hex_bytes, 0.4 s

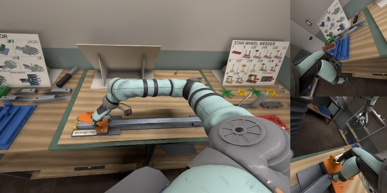R -162 478 251, -5 100 3, -88 -3 -47, 25, tips 13 14 105, 13 65 105, 5 37 62. L -478 403 53, 0 100 0, 69 0 -73, 32, tips 13 -17 105, 18 -61 106, 3 -62 106. Base. Head -33 44. Camera 549, 4 75 66, 100 -6 0

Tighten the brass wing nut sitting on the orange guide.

7B56EC7F684E89B588B278008008008008008008008008007FB7FE8028008008009B6800800800800800800800800800800800800800800
